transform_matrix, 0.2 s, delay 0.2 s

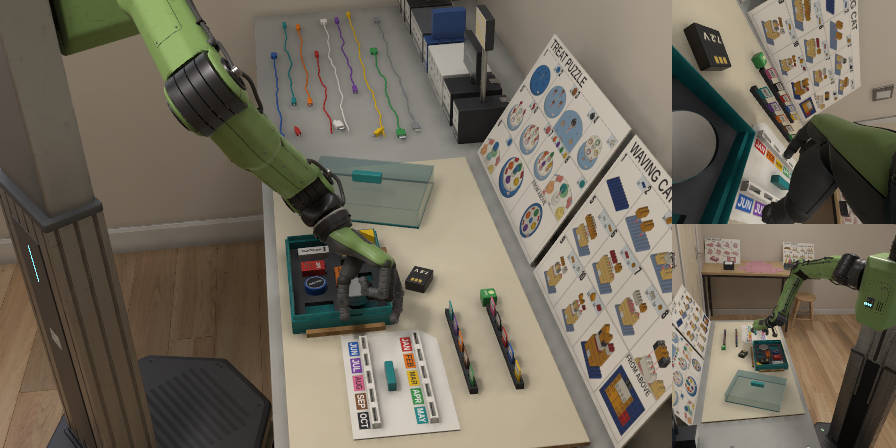R 153 -616 890, -42 -42 -81, 65 -76 6, 43, tips 15 7 124, 15 86 126, 6 44 74, -10 40 66. Base. Camera -529 -1467 1789, 49 67 -55, 78 -62 -5
matrix: 0.637 0.648 -0.418 0.153 0.499 -0.760 -0.417 -0.616 -0.588 0.056 -0.807 0.890; gripper: 0.043; thumb: 0.015 0.007 0.124; index: 0.015 0.086 0.126; middle: 0.006 0.044 0.074; ring: -0.010 0.040 0.066
base: 0.000 0.000 0.000

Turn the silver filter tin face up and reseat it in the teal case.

matrix: 0.631 0.655 -0.415 0.152 0.507 -0.754 -0.419 -0.616 -0.587 0.054 -0.808 0.891; middle: 0.006 0.043 0.074; ring: -0.010 0.040 0.067
base: -0.055 -0.003 0.111
